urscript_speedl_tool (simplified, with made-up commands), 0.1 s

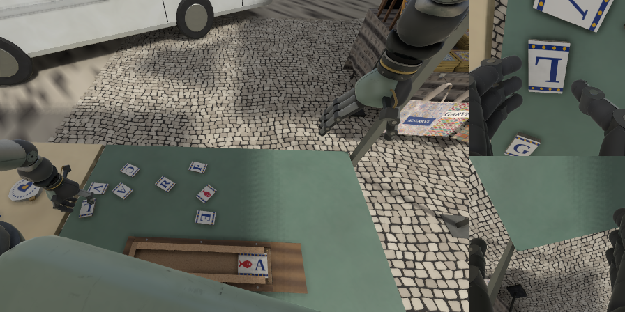R 286 356 347, 0 100 0, -97 0 24, 126, tips 0 -75 145, 23 74 147, 0 74 147, -23 74 147. L -591 756 340, -1 100 -1, 98 1 17, 51, tips 0 35 145, 23 -34 147, 0 -34 147, -23 -34 147. Base. Head 14 53. Camera 810, 0 80 60, 100 0 0

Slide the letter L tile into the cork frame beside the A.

right: speedl(in_tool([0.000, 0.000, 0.000, 0.00, 0.00, 0.00]), a=5)
right: rq_move(0)
right: set_thumb([0.000, 0.000, 0.000])
right: set_index([0.000, 0.000, 0.000])
right: set_middle([0.000, 0.000, 0.000])
right: set_ring([0.000, 0.000, 0.000])
left: speedl(in_tool([0.003, -0.004, 0.074, 0.00, 0.00, 0.00]), a=5)
left: rq_move(169)
left: set_thumb([0.000, -0.022, 0.001])
left: set_index([0.000, 0.022, 0.005])
left: set_middle([0.000, 0.022, 0.005])
left: set_ring([0.000, 0.022, 0.005])
set_base([0.000, 0.000, 0.00])
set_head([0.00, 0.00])
